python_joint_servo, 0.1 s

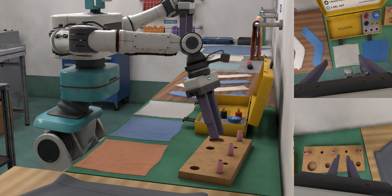R joints 100 55 -102 72 -94 71 -145, 619 -442 902, 32 -10 -94, -29 -96 0, 27. L joints 113 35 -79 97 -67 111 -112, 413 155 1092, 0 0 -100, 0 -100 0, 128. Torso joints 303. Base. Camera 740 -1544 1265, -28 93 -23, 96 28 -1
right.servo_j([1.741, 0.955, -1.786, 1.255, -1.648, 1.245, -2.524])
right.gripper.move(0.027)
left.servo_j([1.972, 0.618, -1.371, 1.694, -1.168, 1.941, -1.954])
left.gripper.move(0.128)
torso.move(0.303)
base.move(0.000, 0.000, 0.000)

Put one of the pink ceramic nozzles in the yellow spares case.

right.servo_j([1.737, 0.957, -1.801, 1.115, -1.616, 1.226, -2.626])
